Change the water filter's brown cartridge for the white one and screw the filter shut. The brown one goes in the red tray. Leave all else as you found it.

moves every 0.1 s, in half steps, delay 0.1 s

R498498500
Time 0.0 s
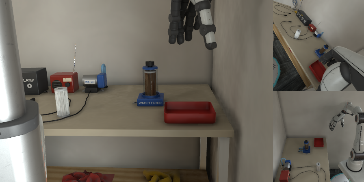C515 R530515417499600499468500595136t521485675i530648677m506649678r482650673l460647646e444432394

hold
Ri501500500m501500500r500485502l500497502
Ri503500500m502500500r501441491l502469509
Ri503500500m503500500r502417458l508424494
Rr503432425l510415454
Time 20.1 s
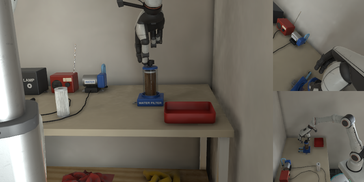C515 R505540521500600500487500599044t526533677i534599678m509598678r486557594l469555584e446437423

R536498513t493504499
R524500529t494507499
R512498531t496509499
R511498494t499509499
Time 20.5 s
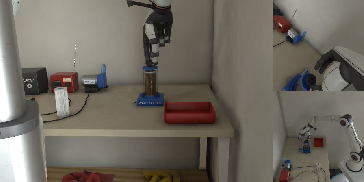C515 R513540523500600500487500599049t518529677i534599678m509599678r486557594l469555584e450440426

R522496451t502508499
R524496422t504503499
R516496423t504498500
R495500466t503496501
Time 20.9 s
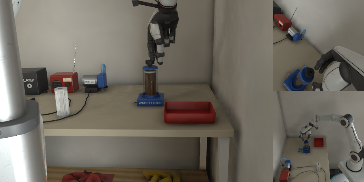C515 R518540514500600501487499599041t519538676i534601678m509599678r486557594l469555584e450438421

R477500509i500493499
R456502518i501490498
R444500501t500499500i501491499
R440500490i501490499
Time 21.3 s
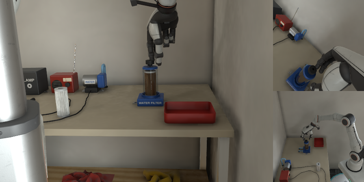C515 R514540514500600501488499599046t521534677i533605679m509599678r486557594l469555584e448437421

R446500487i500489498
R458502475m500494499
R475502465i500502501m500492499
R488500498i500505501m499491498
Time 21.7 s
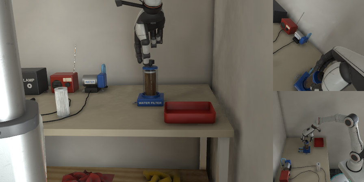C515 R503540512500600501487499599045t521534677i534594677m510605679r486557594l469555584e441434417

R498500545m499491498
R525502549m499495499
R548504524m499500500
R539500505m500503501
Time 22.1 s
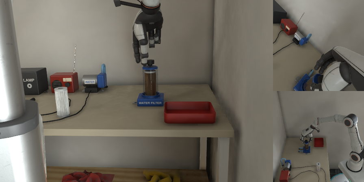C515 R505540516500600499487501599042t521534677i534599678m509595677r486557594l469555584e445436421

hold
R500498498
Rm500501500
Rt500503500i500498500m500498500
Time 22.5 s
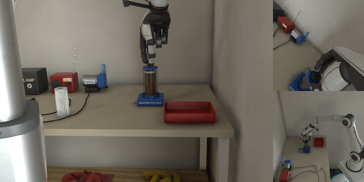C515 R509540517500600500487500599044t521534677i534599678m509598678r486557594l469555584e447437422

Rt500509500i500493500m500492500
Rt500512500i500489500m500488500
Rt501504499i499498500m500498499
Rt502516495i498493498m500493497r500500497l501500498
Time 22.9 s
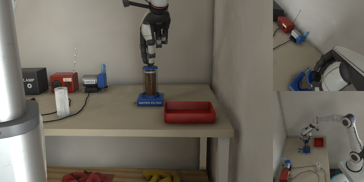C515 R509540517500600500487500599029t521541677i534592678m509591678r486557594l469555584e447437422

Rt503530490i498488496m499487494r500500496l501501496
R498498500500496500500t503534488i498483495m499483493r500500496
R498496500500468500500t502528490i498486495m499485494r500500496l501501496
R498494500500436500500t503531489i498485495m500484494r500500496l501501497
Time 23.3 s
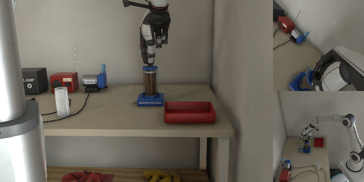C515 R509540517500600500486500599024t522545676i534590677m508590677r486557590l470556581e447437422

R498496502500420500500t504535486i497483494m500482492r500500496l501501497
R498496500500420502500t504540484i497481494m500480492r500501496l500501497
R498496500500448502500t505542482i497480493m499479491r499501496l500501497
R496498503498480502500r499501496l500501497
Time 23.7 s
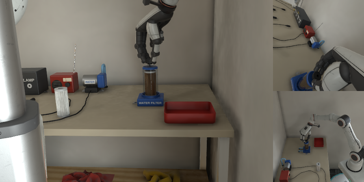C515 R509540517501600501438500578023t521545676i533589677m509590677r486557585l470558577e458446430

Rt505540483i497481493m499480491r499501496l500501497
R496498501t504538485i497482494m499481492
Rt504534487i497484495m499483493r500502498l500501498
R498498500t503528490i498488496m499487494
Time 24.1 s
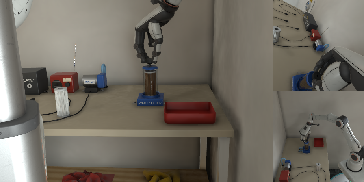C515 R509539517500600500431501573023t521545676i534589677m509590677r486558581l469559573e460448432

R500496500t502523493i498490497m500489496r500502499
R500490500t502520494i499491497m500490496r499502499
R498482498t501516495i499493498m500491497
R496470499t501510497i499496499m500494498
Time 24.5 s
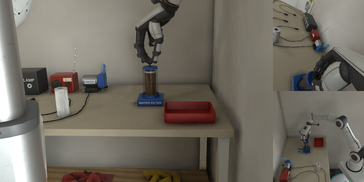C515 R510539517500600500431500573024t521545676i534589677m509590678r486561579l469560572e460448432

R488464498500502500500
R459472493500510500500t501509498i499497499m500495498
R424490488500520500500
R401508485500526500500
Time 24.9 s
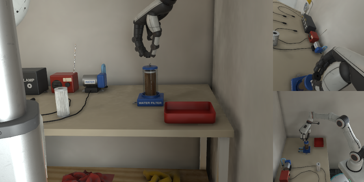C515 R506533516500600500434500575025t521544676i533590677m509590678r485561579l469560572e456444430

R399524483500526500500t501511497i499496499m500494498
R403538485500524500500t501513497i499495499
R409546486502522500500m500493498
R423566486502520500500m500493497
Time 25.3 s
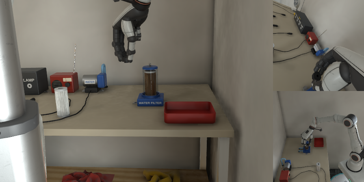C515 R483539513500600499451501587025t521544676i533590678m509591678r485561579l469560572e437433418

R444584489500514500500i499494498
R471596494500506502500
R490596497
R498594498502500500500
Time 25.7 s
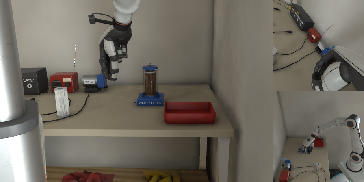C515 R473555511500600499459501591025t521544676i533590677m509590678r485561579l469560572e436433419

R500582500
R500566500
R500546500
R500530500
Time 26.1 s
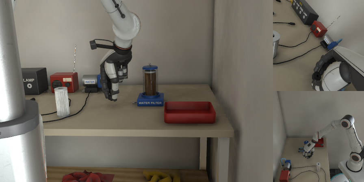C515 R472575511500600500459500591025t521544676i533590677m509590677r485561579l469560572e444438428

R500522498t501510497i500496499m499494498
R500512498t500508498i500497500m499496499
hold
Rt501510497i499497499m500495498
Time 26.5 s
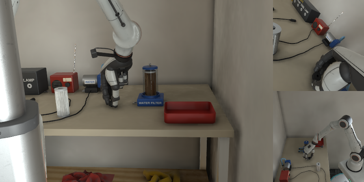C515 R472578511500600500459500591025t521544676i534590677m508590677r485561579l469560572e445439429

Rt501511497i499496498m500494498
Rt501510498i499496499m500495499
Rt500504499i500499500m500498499
R500500500t500499500i500500501m500501500
R500498500t500499500i500501500m500501500
Rt500498500i500502500m500502500
R500496500t500498500i500503500m500503500
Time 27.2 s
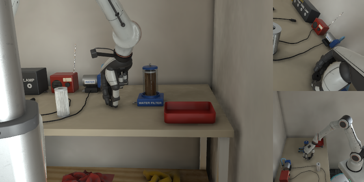C515 R472578511500600500459500591028t521542676i534591678m508592678r485561579l469560572e445439429

Rt500494500i500505500m500506500r500499501l500499501
R498488498t500489500i500510500m500510500r500498506l501498505
R498480498t500485500i500514500m500514500r500498505l500498504
R498460500t500483500i500517500m500516500r500498509l501498507
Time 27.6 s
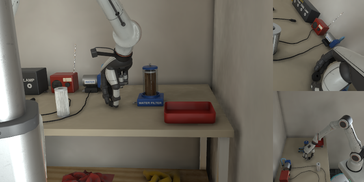C515 R472578511500600500459500591041t521536676i534597678m508598678r485560581l469559574e445439429

R500440500r500500506l500500505
R500420498r500500505l500501504
R498408498r500500503l501500502
R498400500l501500502
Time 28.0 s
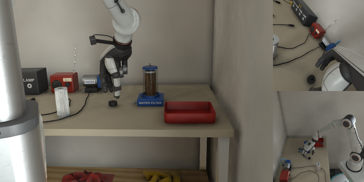C515 R472563511501600501459500591074t521519676i534614678m509614678r486558590l469558581e437433421

R500398500r500499502
R510402501500498498500r500499502l500499502
R525406503501494496500
R549420506507488491500
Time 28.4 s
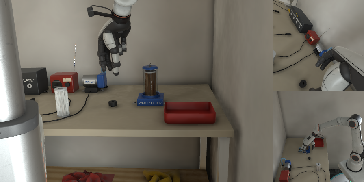C515 R473544511502600501459500591074t521519676i534614678m509614678r486557593l469557583e432431414

R574438508510484485500l501499501
R590462510511480480500
R594480510511478478500
R596504509513478478500
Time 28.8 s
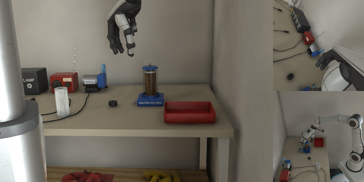C515 R488530514512599509448498586074t521519676i534614678m509614678r486557594l470556585e434431414

R590526510513480478500
R564558508510486483500
R533580504505494489500
R512580500
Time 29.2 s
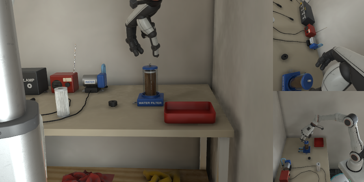C515 R507535517523595520436499577074t521519676i534614678m508614678r486557594l470555585e444435419

R502562498502500498500
R497546496
R498532498
R498518498
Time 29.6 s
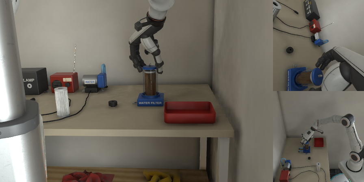C515 R509550517525595521435500576074t521519676i534614678m508614678r486557594l470555585e449438423

hold
hold
R496498499t501503500i500498500m500498500
R494498497t501508500i500492500m500493500
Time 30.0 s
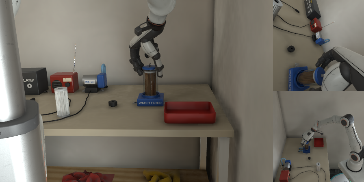C515 R509552517525594521435500576074t521519676i534614678m508614678r486557594l470555585e450439423

Rt500512500i500488500m500488500
R498498498t500511500i500489500m500489500
Rt500504500i500498500m500498500r500500499l500500499
Rt501511498i499497499m500497498r500501496l501501497
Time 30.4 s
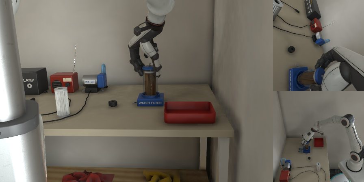C515 R509552517525594521435500576054t521528676i534604678m508604678r486557594l470555585e449438423

Rt502521495i499492498m500493497r500500496l501501496
Rt502522495i499490498m500491497r500500496l501501496
Rt502523495i499487498m500488497r500500496l501501497
Rr500501496l501501497
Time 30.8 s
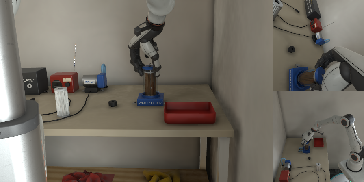C515 R509552517525594521435500576051t522531676i534604678m509604677r486557589l470557580e449439423

Rr500501496l500501497
Rt501523495r500501496l500500497
Rr500501496l500501497
hold
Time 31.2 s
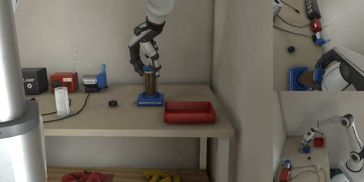C515 R509552517525594521435500576051t521531676i534603678m509603677r486558584l470558576e449439423

Rt502523495r500501497l500501497
R498496498
R498488498r499502498
R498476498
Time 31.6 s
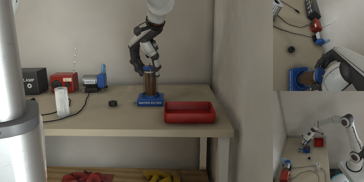C515 R509552517525594521435500576051t521531676i534603678m509603677r486559581l469559573e449438423

R498452500
R498430500
R498412498
R498398498
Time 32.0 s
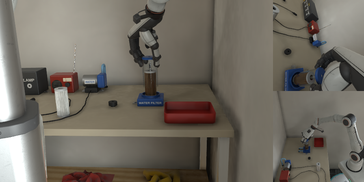C515 R509540517525594522435500576051t521531676i534603678m509603677r486560580l469559573e446436421

R498392498
R498394498
R497394496
R490406487
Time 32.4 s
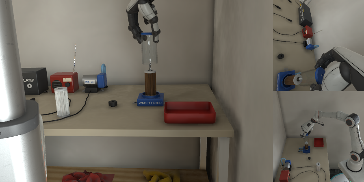C515 R508518516525594522435500576051t521531676i534603678m509603677r486560580l469559573e441433416

R477462465
R464530444500502500500
R462574439
R464584444
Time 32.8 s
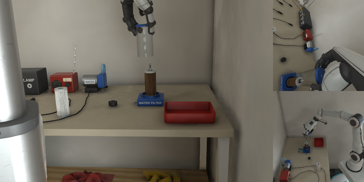C515 R503515508526594522436500577051t521531676i534603678m509603677r485560580l469559573e434430410

R464592444498502500500
R466590444
R467588446
R467588450498502502500
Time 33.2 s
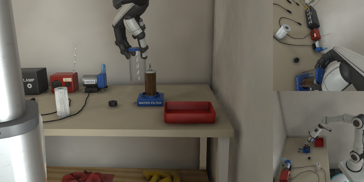C515 R496534496526594521437500578051t521531676i534603678m509603677r485560580l469559573e429429405

R475586461
R482582474
R490564485
R495546493
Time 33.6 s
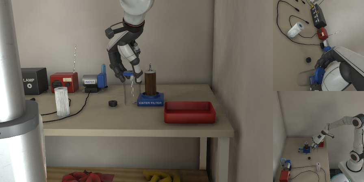C515 R491553488525594521437500578051t521531676i534603678m509603677r485560580l469559573e431429406

R498530498
R498522500
hold
R500502500
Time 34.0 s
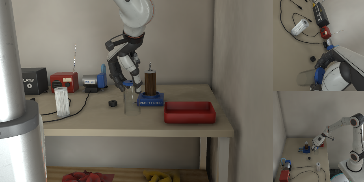C515 R491560488525595521438500578051t521531676i534603678m509603677r485560580l469559573e435430408

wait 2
Rt502518496i499491498m500492498r500501499
R498500500t501506499i500497499m500497499
R498498500t500499500i500501500m500501500r500499500
Rt500499500r500499500
R498496500t500499500i500502500m500502500
R500494500t500499500i500503500m500502500
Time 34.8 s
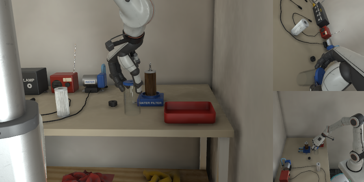C515 R491560488525595521437500578055t521528676i534604678m509605677r486560580l469559572e435430408

R500488498t500494500i500506500m500506500r500500502l500499502
R500480500t500493500i500506500m500506500r500499502
R503460506r500498508l501498507
R508444517r500499506l501499505
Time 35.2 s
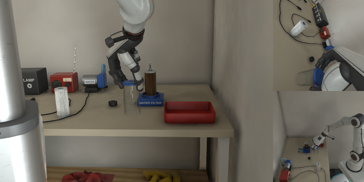C515 R491556488525595521437500578067t521522676i534611678m509611677r486559582l469558574e433430407

R524440541500498500500r500499504
R539450565r500500503l501498504
R549462582500498500500l501498504
R552476586500498500500r500500503l501499504
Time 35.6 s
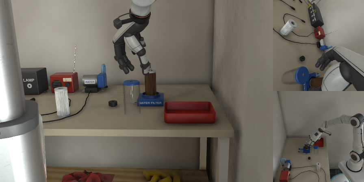C515 R499544501525595520436500577069t521521676i534611678m509612677r486558590l470555582e436431411

R549498582r500500503
R544522573502498500500r500500503l500500502
R526542545
R510550517
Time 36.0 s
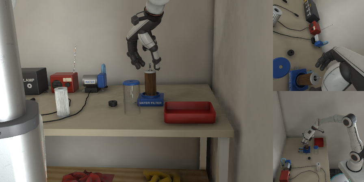C515 R508546516524595520435501576070t521521676i534611678m509612677r486558593l470555584e446436420

R500542502r500499501
R498530498
R498516498
R500506498502500498500
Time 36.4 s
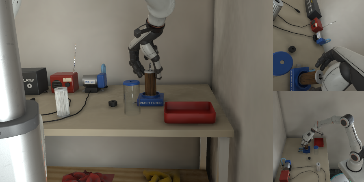C515 R508555517525595521435500576070t521521676i534611678m509612677r486557594l470555585e450439424

hold
hold
R498498498t501503500i500498500m500498500
Rt501508500i500492500m500493500
R498498498t500512500i500488500m500489500
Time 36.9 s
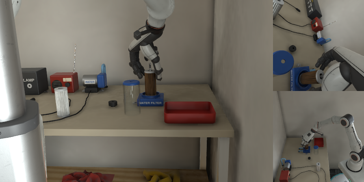C515 R509555517525594521435500576067t521522676i534610678m509611677r486557594l470555585e450439424

Rt500511500i500488500m500489500
Rt500509500i500489500m500489500
Rt500508500i500490500m500489500
Rt500508500i500496500m500496500
